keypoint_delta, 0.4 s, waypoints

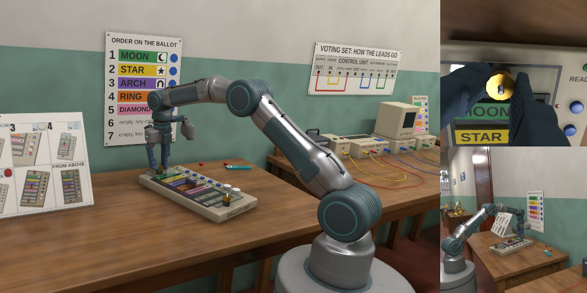R -164 486 1332, 7 100 5, 81 -9 58, 25. Base. Camera 551, 3 28 96, 100 -10 0

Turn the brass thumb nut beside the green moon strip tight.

R500500499521497515485501476 B500500500
